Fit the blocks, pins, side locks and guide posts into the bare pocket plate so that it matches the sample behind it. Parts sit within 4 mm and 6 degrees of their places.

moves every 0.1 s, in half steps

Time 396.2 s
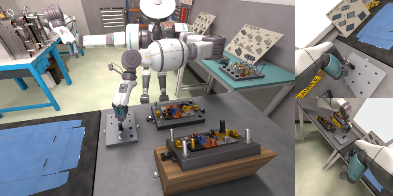C540 R388582450500600500556500417010t524537633i526580636m509554593e346592557 L469615356499600497520503598010t521463653i523420655m509445593e584563426

L476520479498508501500
L487510487499504503500
L496506495499502503500
hold
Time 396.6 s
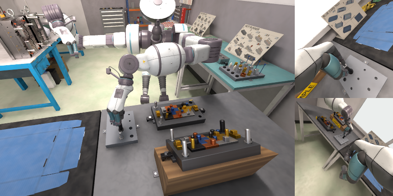C540 R388582450500600500556500417010t524537633i526580636m509554593e346593557 L466618353499600496524504597010t521463653i523420655m509445593e581565426

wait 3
L500500500
hold
hold
L500518500t500504500i500497500
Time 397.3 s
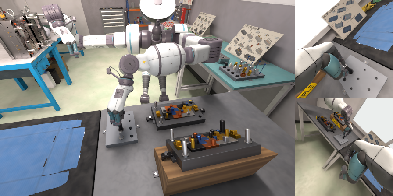C540 R388583450500600500556500417010t524537633i526580636m509554593e346593557 L466618353498600496524504597010t521463653i523420655m509445593e581565426

L500534500
L500536500
L499524498
L500514500
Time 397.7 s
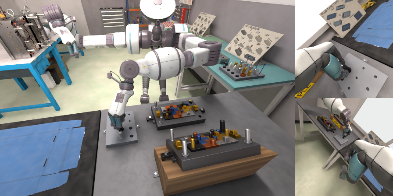C540 R388583450500600500556500417010t524537633i526580636m509554593e346593557 L466624353498600496524504597015t521467653i523418655m509445593e581569425

L500510500
hold
hold
hold
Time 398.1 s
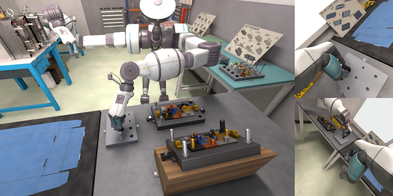C540 R388583450500600500556500417010t524537633i526580636m509554593e346593557 L466626353498600496524504597015t521467653i523418655m509445593e581570425

Lt500498500i500502500
Lt500495500i500505500
hold
Lt500496500i500505500
Lt500497500i501505500
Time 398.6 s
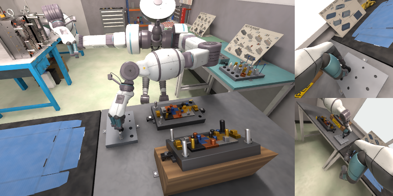C540 R388583450500600500556500417010t524537633i526580636m509554593e346593557 L466626353498600496524504597008t521462653i523422655m509445593e581570425

Lt500497500i501505500
Lt500496500i500500499
Lt500497499i500504498m500500499
Lt501492498i502511497m500500496
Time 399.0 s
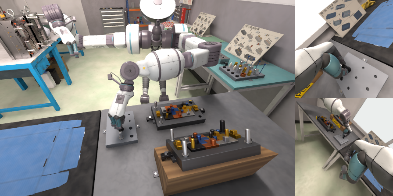C540 R388583450500600500556500417010t524537633i526580636m509554593e346593557 L466626353498600496524504597005t521460653i524424655m509445593e581570425

Lt502487495i503517495
Lt502485495i503517495m500500496
Lm500500496
Lm500500496
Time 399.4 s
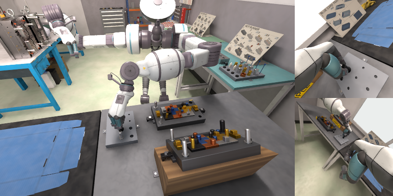C540 R388583450500600500556500417010t524537633i526580636m509554593e346593557 L466626353498600496524504597004t522459653i524426655m509445589e581570425

L501496502m500500496
L501492502m500500496
L500482500e499482503
L498472501m500500496e497478503
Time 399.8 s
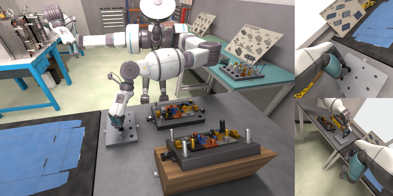C540 R388583450500600500556500417010t524537633i526580636m509554593e346593557 L466624353498600496524504597004t522460653i525426655m509445583e581568425

L499466503
L501472502m500499497
L502478499
L501486497500500500500
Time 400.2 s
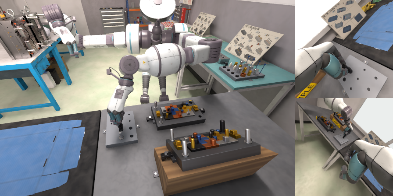C540 R388583450500600500556500417010t524537633i526580636m509554593e346592558 L466618353498600496524504597004t522460653i525426655m509444579e581565426

hold
L500496500
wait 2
Lm499502501
hold
Lm499502501
Lm500502502
hold
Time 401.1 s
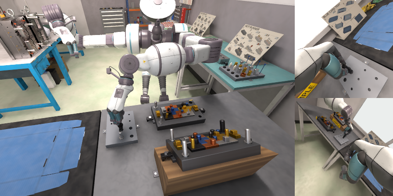C540 R388583450500600500556500417010t524537633i526580636m509554593e346592557 L466618353498600496524505597003t522460653i525426655m508447581e581565426

Lm500502502
Lm500502502
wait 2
L516484509
L535470518
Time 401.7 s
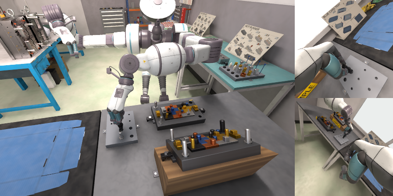C540 R388583450500600500556500417010t524537633i526580636m509554593e346592558 L467617353498600496524504597001t522460653i525426655m508449583e582565426

L558460527e563476513
L570460533e575476515
L583466540500500500500e587480521
L590478544e596484527
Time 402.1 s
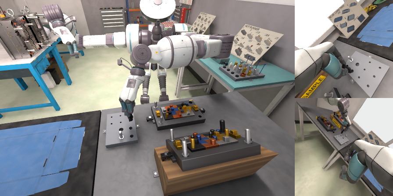C540 R388582450500600500556500417010t524537633i526580636m509554593e346593557 L481609360498600495524505597001t522460653i525426655m508449583e597560429

L597486545e601492532
L603494548e605500537
L603498548e600500540
L603500548e602504546
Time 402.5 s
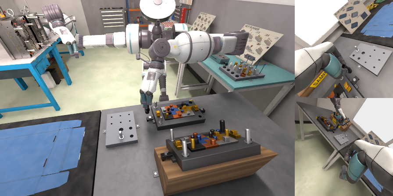C540 R388582450500600500556500417010t524537633i526580636m509554593e346593557 L501608370498600494524506597001t522460653i525426655m508449583e619560436

L601500549502500499500e599504551
L601500550e597504556
L601500550e594510559
L603500548e594512566
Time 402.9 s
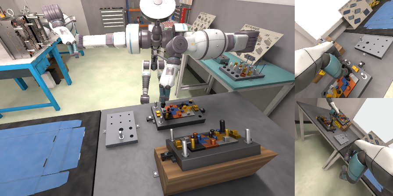C540 R388583450500600500556500417010t524537633i526580636m509554593e346593558 L522608380498600494524506597001t522460653i525426655m508449583e640561448

L603500548e589508571
L603500548500500500500e587510578
L601500549e584518581
L598506547e576520582
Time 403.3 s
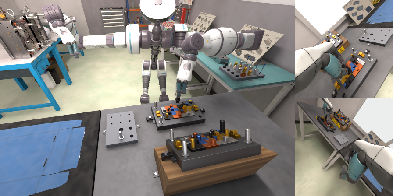C540 R388583450500600500556500417010t524537633i526580636m509554593e346593557 L544608390497600494524507597001t522460653i525426655m508449583e659564464

L590510544e569522580
L580520538e559522575
L563528530
L547536522
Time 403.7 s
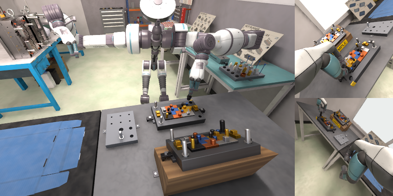C540 R388582450500600500556500417010t524537633i526580636m509554593e346593557 L561612398497600494524507597001t522460653i525426655m508449583e672569480

L528534514
L515528508
L505518503
L502508499
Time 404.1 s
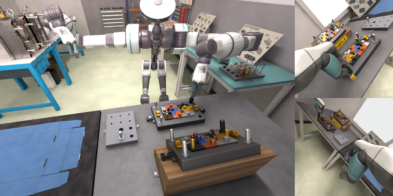C540 R388583450500600500556500417010t524537633i526580636m509554593e346593557 L565618400498600494524506597001t522460653i525426655m508449583e675573484

L500502500
hold
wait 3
L500500500
L500502500
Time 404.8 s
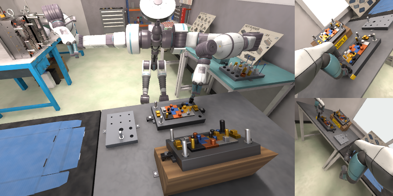C540 R388583450500600500556500417010t524537633i526580636m509554593e346593557 L565619400498600494524506597001t522460653i525426655m508449583e675573484

L500504500
L500504500
L501506502
L501508502
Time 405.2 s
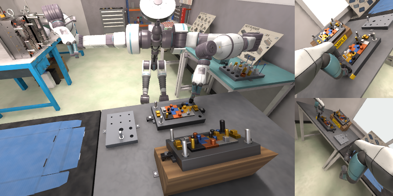C540 R388583450500600500556500417010t524537633i526580636m509554593e346593557 L565620400498600494524506597001t522460653i525426655m508449583e675573484

L500510500
L500510500
L500510500
L500510500
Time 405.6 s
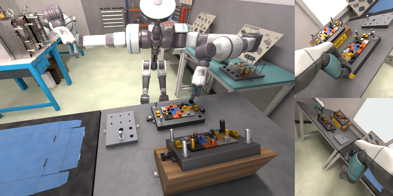C540 R388583450500600500556500417010t524537633i526580636m509554593e346593557 L565622400498600494524506597001t522460653i525426655m508449583e675574484

L498508501
L498508501
hold
hold
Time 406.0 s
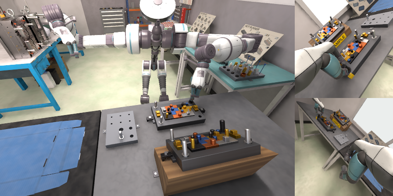C540 R388583450500600500556500417010t524537633i526580636m509554593e346593557 L565624400498600494524506597001t522460653i525426655m508449583e675575484

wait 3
L500500500t501493498i501508498m500501501
Lt499500500i500501500m500500499
Lt500501500i500499500m500499500
Lm500499500
Lt500501500i500499500
hold
Lt500505500i499495500
Lt500505500i498493499m500499504
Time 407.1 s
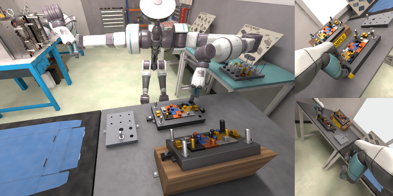C540 R388583450500600500556500417010t524537633i526580636m509554593e346593557 L565624400498600494524506597007t521463653i524423655m508449584e675575484

Lm501498505
Lt500501500i499497500m501499504
L500492500m500500503
L500476500m500500503e501484502
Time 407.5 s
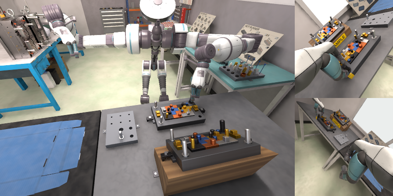C540 R388583450500600500556500417010t524537633i526580636m509554593e346593557 L565623400498600494524506597014t521466653i523417655m509448589e675575484

L497462497i500501500
L492456494m500499502
L479462488m500499502
L465468478m500499502
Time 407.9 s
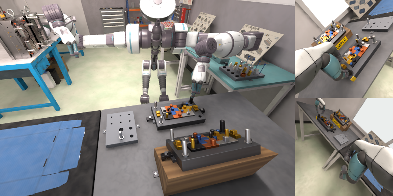C540 R388582450500600500556500417010t524537633i526580636m509554593e346592558 L563615399497600494524506597014t521466653i523417655m509447591e673571482

L447480467m500499501
L431490458m500499501e447480429
L416496450e438476422
L410498446e428480418
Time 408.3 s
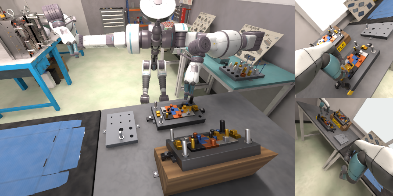C540 R388583450500600500556500417010t524537633i526580636m509554593e346593557 L552612392498600495524506597014t521466653i523417655m509446593e663567468

L407500443e420486417
L404502441e414490419
L404498441e412488426
L404498441e409490431
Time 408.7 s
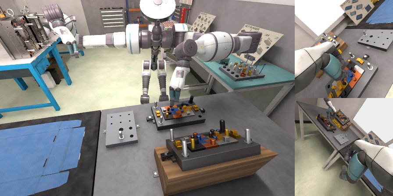C540 R388582450500600500556500417010t524537633i526580636m509554593e346593557 L529612378498600495524505597014t521466653i523417655m509446593e645564451

L404502441e407492436
L404500441498498501500
L405502443
L404500441
